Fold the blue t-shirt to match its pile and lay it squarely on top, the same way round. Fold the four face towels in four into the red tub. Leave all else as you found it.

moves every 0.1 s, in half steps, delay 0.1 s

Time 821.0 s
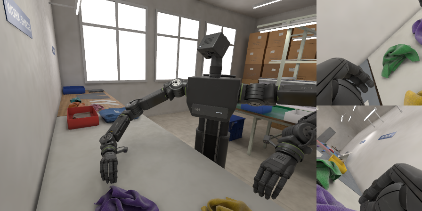C513 R460603375522572435523431431000t512537604i519543606m503542605r490542602l477543592e464562486 L578581343476596486583527548040t512487605i518435605m504434605r489434602l477432592e674518382

hold
Rt501504498
Rt501504499
R500498508t501502500i500499500m500501500r500502500l500502500
R497498514500498500500t500499500i500501500m500502500r500503500l500503500
R496500518t500491500i500507500m500509500r500507500l500508500
R496500521t500497500i499502500m500502500r500502500l500502500
R498500520500498500500t501494500i499508500m500506500r500506500l500505500
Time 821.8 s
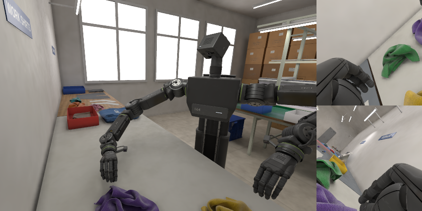C513 R460603378522572435524431432003t512532604i519546606m503547605r490547602l477549592e464562487 L578581343476596486583527548040t512487605i518435605m504434605r489434602l477432592e674518382

R496500518t501498500i499503499m500501500r500502500l500502500
R496500516501496501500t501493500i499507499m500507500r500508500l500506500
R497500514t500498500i500501499m500502500r500502500l500502500
R497500511t500493500i500506500m500507500r500507500l500506500
R499500510500498500500t500497500i500502500m500502500r500502500l500503500
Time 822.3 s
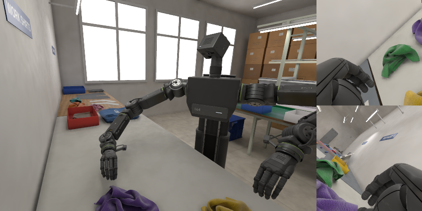C513 R459603381523573436525432431015t512526604i518553605m503553605r490554602l476555592e463561489 L578581343476596486583527548040t512487605i518435605m504434605r489434602l477432592e674518382

R499502507500498500500t500492500i500508500m501508500r500507500l501508500
R499504504t500498500i500502500m501502500r500502500l500503500
R500508503500498500500t500493500i500507500m500507500r500507500l500507500
R500512503500496500500t500498500i500502500m500502500r500502500l500502500
R500514503t500493500i500507500m500507500r500507500l500507500
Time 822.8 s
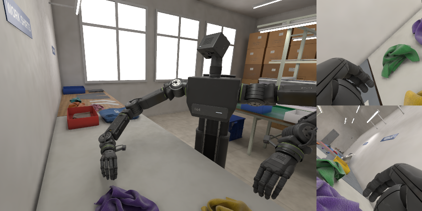C513 R459605381524573436526432432028t512519604i518559605m503560605r490560602l477562592e464562489 L578581343476596486583527548040t512487605i518435605m504434605r489434602l477432592e674518382

R500516503t500493500i500507500m500507500r500507500l500507499
R501518501
R501520501
R501522501l500501500
R503524500
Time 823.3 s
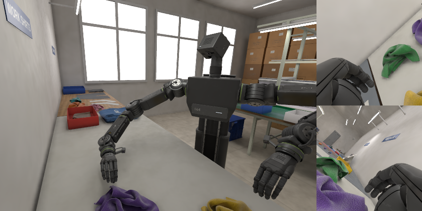C513 R459609381525573436527432432042t512512604i518566605m503567605r489567602l477569591e465564487 L578581343476596486583527548040t512487605i518435605m504434605r489434602l477432592e674518382

R504522498
R503518497
R503510497
R506504494
R505502491
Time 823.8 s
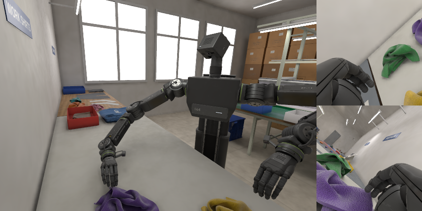C513 R459612380525573436527432432042t512512604i518566605m503567605r489567602l477569592e466566485 L578581343476596486583527548040t512487605i518435605m504434605r489434602l477432592e674518382

R507500487
R507500484
R508498483
R507498487
R506498494
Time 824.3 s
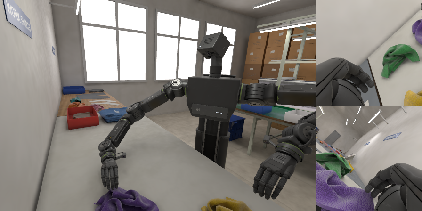C513 R460612377525573436527432432042t512512604i518566605m503567605r489567602l477569592e467566482 L578581343476596486583527548040t512487605i518435605m504434605r489434602l477432592e674518382

hold
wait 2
R500500503t500502500i500498500m500498500r500498500l500498500
R500502503t501506500r500494500l500494500
R499502504t501514498i500494499m500496499
R500502506t502521496i500490499m500495499r500495500
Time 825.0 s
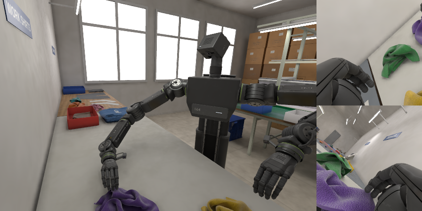C513 R460613377525573436527432432034t513518604i518564605m503565605r489563602l477564592e467566482 L578581343476596486583527548040t512487605i518435605m504434605r489434602l477432592e674518382

R500502506t501519495i500489498m500494498r500496500l500497500
R500504506t501514496i500491499m500494499r500496500l500496500
R500504506t500508498i499493499m500494500r500495500l500494500
R500504506t500505499i499494499m500495500r500495500l500494500
R500502506t500505499i500494499m500495500r500495500l500495500
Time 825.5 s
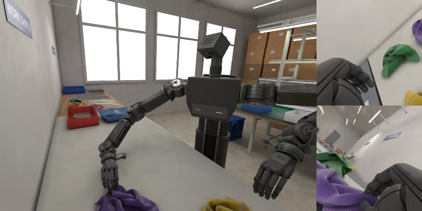C513 R460613378525573436527432432006t514536600i517553604m503557604r490557602l476558592e467567482 L578581343476596486583527548040t512487605i518435605m504434605r489434602l477432592e674518382

R500502506t501506498i500494498m500495499r500495500l500496500
R500502506t501507498i500493498
R500504506i500492498m500496499r500497500l500497500
Rt500508497r500498500
R499504504r500498500l500498500
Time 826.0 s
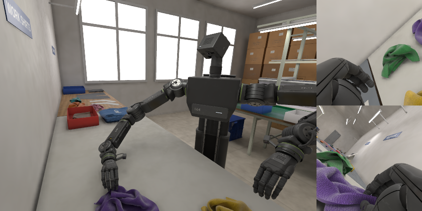C513 R460614379525573436527432432003t514537601i518552604m503552604r490551602l476553592e467567483 L578581343476596486583527548040t512487605i518435605m504434605r489434602l477432592e674518382

Rt500508497i499491498m500497500r500498500l501498500
R500502506t500509497
Ri499490497m500496499r500498500l500498500
Rt501510496i500490497m500496499r500498500l500498500
Rt501511495i500489496m500495498r500498500l500498500
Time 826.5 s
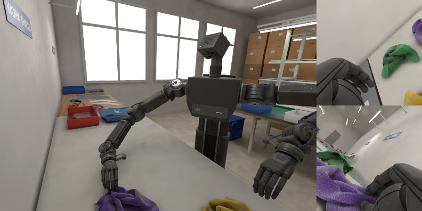C513 R460615379525573436527432432002t514537601i517552605m503551604r490548602l477550592e468567483 L578581343476596486583527548040t512487605i518435605m504434605r489434602l477432592e674518382

hold
Rl500499500
hold
Rr500499500
R501496501
R506480500500502500500
R510460501500506500500
R514444500503508500500
R517438500503510500500
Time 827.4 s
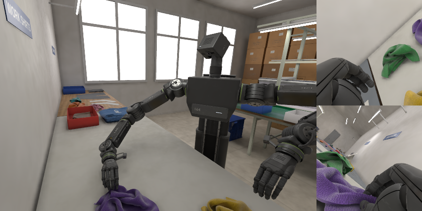C513 R461611379523573436525432431002t514537601i518552605m503550604r490546602l477548592e466565486 L578581343476596486583527548040t512487605i518435605m504434605r489434602l477432592e674518382

R518438498503510500500
R518440498501510501500
R520440500501512501500
R520438500503514500500
R521440498503516500500
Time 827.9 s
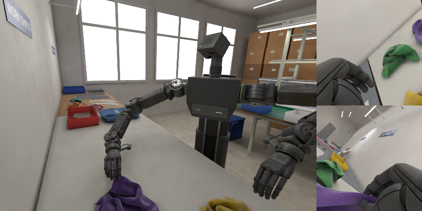C513 R464598378517575436520434428002t514537601i518552605m503550604r490546602l477548592e462558492 L578581343476596486583527548040t512487605i518435605m504434605r489434602l477432592e674518382

R523440497503516500500i499488496
R523440494504518501500
R524440492506518500500l500499500
R525440494506518500500t501512495m501495499
R525442494506516500500
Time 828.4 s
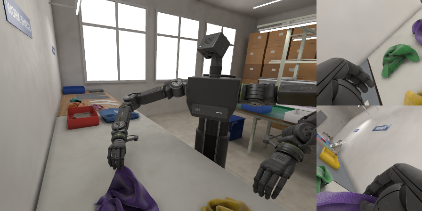C513 R468588377510577437512436424002t513537601i517551605m503550604r490546602l477548592e459549494 L578581343476596486583527548040t512487605i518435605m504434605r489434602l477432592e674518382

R525442494504516501500
R525444494504516501500r500499500
R527444492504518501500
R527448492504516501500i500488496
R520462494504512501500m500495498
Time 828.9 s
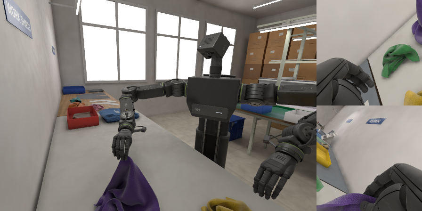C513 R473576375502579439502439421002t513537602i517551605m504550605r490545602l477547592e456537491 L578581343476596486583527548040t512487605i518435605m504434605r489434602l477432592e674518382

R511478497503506500500
Rl500499500
hold
R500498503t502513495
hold
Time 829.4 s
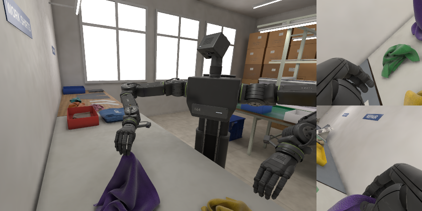C513 R475573374500580440499440420001t513536602i517551605m504549605r490545602l477546592e456535490 L578581343476596486583527548040t512487605i518435605m504434605r489434602l477432592e674518382

Ri500488496
Rt502513494m500494498r500499500
Rt501514494
Rt501514494i499487496l500499500
Ri499487495
Rm500494497r500499500
Ri500486495l500499500
Rt502515493
hold
R500488503e500488497 L501488501e497488497
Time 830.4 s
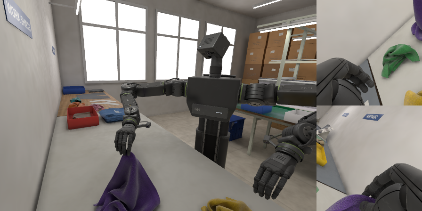C513 R475573375500580440499440420001t514536603i519550606m503549605r490543602l477545592e456535490 L578581343476596486583527548040t512487605i518435605m504434605r489434602l477432592e674518382

R500472503e500472497 L501472501e497472497
R501452501e500454497 L501452501e499452499
R503440503e500442497 L500438503e499442499
R503434503e500438497 L500432503e499438499
R500438503e500440497 L500438503e497438497
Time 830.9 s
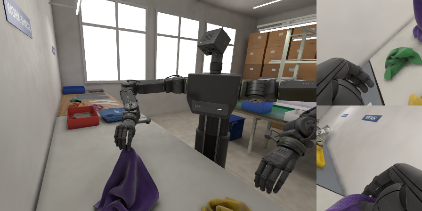C513 R475564375500580440499440420001t514536603i519550606m503549605r490543602l477545592e456526490 L578572343476596486583528548040t512487605i518435605m504434605r489434602l477432592e674510383

R500450503e500450497 L501452501e497448497
L501472501e497466497
hold
hold
hold
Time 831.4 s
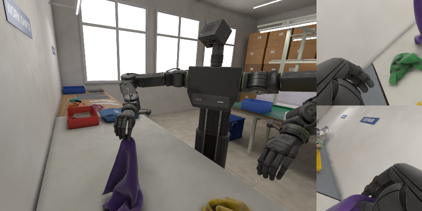C513 R475558375500580440499440420001t514536603i519550606m503549605r490543602l477545592e456520490 L578566343476596486583527548040t512487605i518435605m504434605r489434602l477432592e674503382

hold
hold
B499500499
B493499491
B483498478
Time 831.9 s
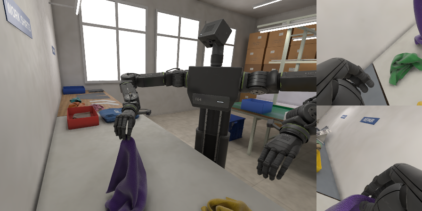C513 R474558375499580440499440420001t514536603i519550606m503549605r490543602l477545592e457520492 L577566343476596486583527548040t512487605i518435605m504434605r489434602l477432592e673503383

B470497463
B459497450
B450497439
B444496430
B440496425
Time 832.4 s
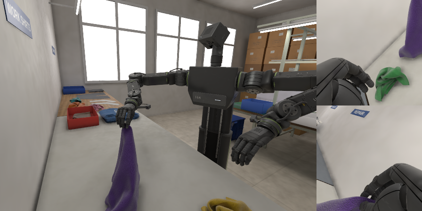C513 R467558413489580441486440421001t514536603i519550606m503549605r490543602l477545592e471520536 L563565364474596490590528534040t512487605i518435605m504434605r489434602l477432592e664503388

B439497423
B440497425
B444497430
B450497438
B458497448
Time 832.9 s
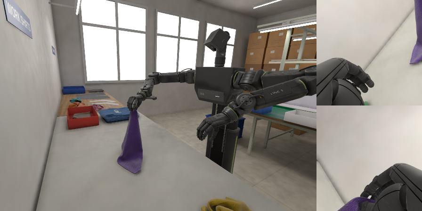C513 R469558473474580445466440428001t513536603i519550606m503549605r490543602l477545592e504520589 L549565401473596497596528509040t512487605i518435605m504434605r489434602l477432592e651503397

R500500494m501493497 B469497460
B481498475
hold
hold
hold
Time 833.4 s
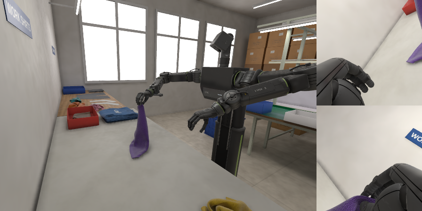C513 R473558496469580448459440432001t513536603i519550606m504549605r490543602l477545592e516520604 L546565416472596500596528499040t512487605i518435605m504434605r489434602l477432592e648503400

hold
hold
L507494507
hold
hold
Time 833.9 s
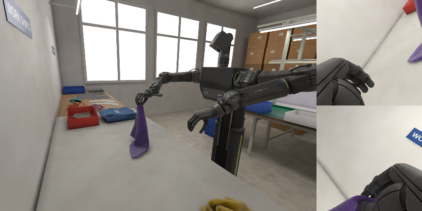C513 R473558495469580448459440432001t513536603i519550606m504549605r490543602l477545592e516520604 L546565415472596500596528499040t512487605i518435605m504434605r489434602l477432592e648503400

hold
hold
hold
hold
hold
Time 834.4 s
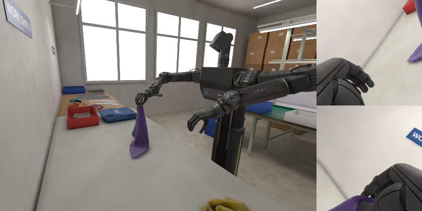C513 R473558495469580448459440432001t513536603i519550606m504549605r490543602l477545592e516520604 L545566415473596500596527499040t512487605i518435605m504434605r489434602l477432592e648503400

hold
hold
hold
hold
hold
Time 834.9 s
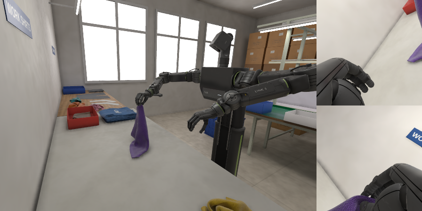C513 R473558495469580448459440432001t513536603i519550606m504549605r490543602l477545592e516520604 L545566415473596500596527499040t512487605i518435605m504434605r489434602l477432592e648503400

hold
hold
R510468484501502499500 L505504521
R518440470503506497500 L508510541500498497500i500499500r500499500e494522497
R526414458504508498500 L511512555e498530496
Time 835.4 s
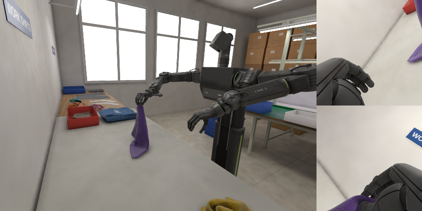C513 R473556494469580449458440432001t513536603i519550606m504549605r490543602l477545592e515517603 L546566417473596500596527499040t512487605i518435605m504434605r489434602l477432592e648504400

R530410454506508497500 L513514559500496497500t501501500m500499500l500499500e493534496
R530410457506508497500 L511512558e490528496
R529418458506508497500 L510512556500496497500e482524496
R526428461506508497500 L508512552t500501500
R522442466506508497500 L507510548501496499500
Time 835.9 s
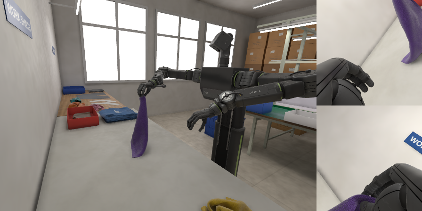C513 R479539485468583454453444432001t513536603i519550606m504549605r490543602l477545592e512505595 L547569428475597500597525502041t513487605i518434605m503433605r489433602l477431592e646510399

R518454470 L505508544507490504500
R518462473501504499500 L505508538514480511500r500499500
R518468476500504500500 L505508535520474517500
R516472477 L504506534523472519500
R516472477500502500500 L504506534524472521500
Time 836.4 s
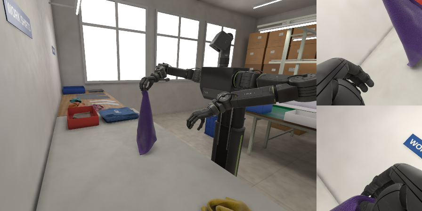C513 R482530478467584457449446433001t513536603i519550606m504549605r490543602l477545592e510500589 L548571437468595505594530517042t513488605i518434605m503433605r489433602l477431592e645514399

R515474478501502499500 L504506534526470519500
R515476478501502499500 L504506534524470518500
R515476478 L505506532524470518500i500499500
R515476478500502500500 L503506531523470519500
R515478478500504500500e499478472 L503506531524470521500
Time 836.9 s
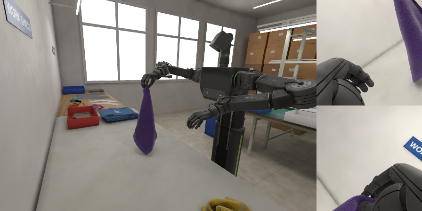C513 R485525473467585458448447433001t513536603i519550606m504549605r490543602l477545592e510497584 L548572444455588513583537541042t513488605i518433605m503433605r489433602l477431592e642521399

R515478481 L503506531524470521500
R514480480501504499500 L503506531524472521500e463538506
R514480483 L502508530523472519500
R514482483 L499508530524472518500t500501500m500499500l500499500
R512482484500502500500 L499508530524470518500
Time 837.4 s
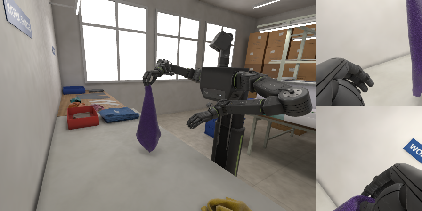C513 R487521469467585459446447434001t513536603i519550606m504549605r490543602l477545592e510492579 L548574449440578516567538564043t513488605i518433605m503433605r489433602l477431592e635529400

R512482484500502500500 L501506531524470518500e466564518
R511484486 L502504530523472519500e502602535
R511486486501502499500 L503502528523474519500r500499500e542638557
R511486486 L506504523522472518500e568660582
R512486487500504500500 L507506518522470518500e573656600
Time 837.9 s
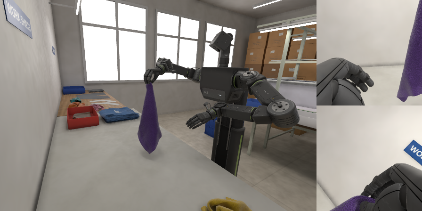C513 R489519466467585460445448434001t513536603i519550606m504549605r490543602l477545592e510490575 L547574455429568516550534580044t513489605i518433605m503432605r489432602l477430592e636550408

R511488488500504500500 L505506515522468518500e563640610
R510490490 L503506514523468519500i500499500e550618612
R507490490501502499500 L502506516523470519500e538598611
R505490491 L503506517523470519500e529582608
R505490491503502500500 L503506517523470519500e521568606
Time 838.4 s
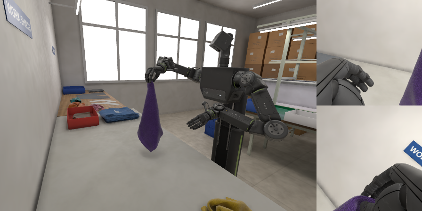C513 R491517463467586461444449435001t513536603i519550606m504549605r490543602l477545592e510488571 L547575458418557510528524593044t513489605i518432605m503432605r489432602l477430592e646574430

R507492493 L502504516523468519500e515558603
R507494496500504500500 L502504516523470519500e512550603
R507496496 L502502513523470519500t500501500m500499500l500499500e511544604
R504496498500504500500 L502502513523470519500e509538606
R504496498 L502502510523470519500e508532607
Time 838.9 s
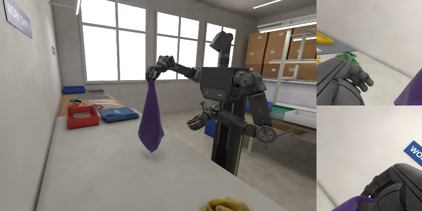C513 R492515462466586462442449436001t513536603i519550606m504549605r490543602l477545592e511487569 L547575460410544500505510599045t513489605i518432605m503432605r489432602l477430592e649585451

L502502507519476515500e505522585
R503498500
hold
hold
hold
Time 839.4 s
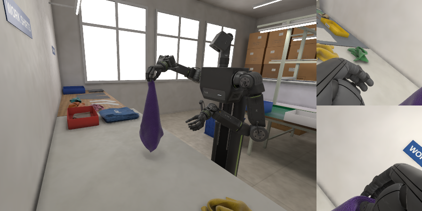C513 R492515462466586463442450436001t513536603i519550606m504549605r490543602l477545592e511487568 L547575461408537493492500600045t513490605i518432605m503432605r489432602l476429592e650587462

hold
hold
hold
hold
hold
